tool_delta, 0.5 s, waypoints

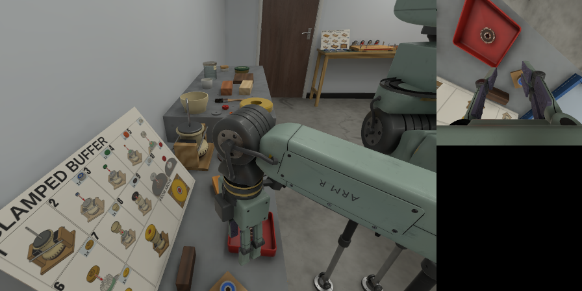R 31 387 259, 0 100 0, 45 0 -89, 48. Camera 470, -2 52 85, 100 4 0

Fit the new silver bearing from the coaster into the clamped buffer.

R448540516500500500500
